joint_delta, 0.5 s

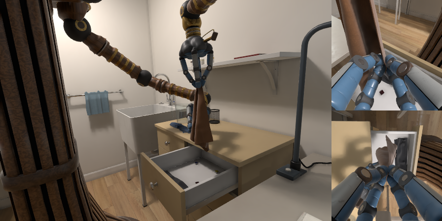R joints 60 89 -94 139 84 -96 -55, 463 -251 473, 0 -14 -99, -70 71 -10, 1, tips 0 -8 180, 11 3 183, 0 12 181, -11 -1 183. L joints 11 53 -91 62 -52 82 -151, 467 -189 270, -77 -54 -34, -61 43 67, 1, tips 0 8 182, 14 -5 181, 2 -13 181, -10 -2 183. Torso joints 462. Base. Camera 0 -781 494, 48 86 -18, 86 -50 -7

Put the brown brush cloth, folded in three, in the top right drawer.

R506497499504492504498499t500516491i473497484m500476485r527501484 L546509474569469456557499t500481489i476505486m498522486r526501484
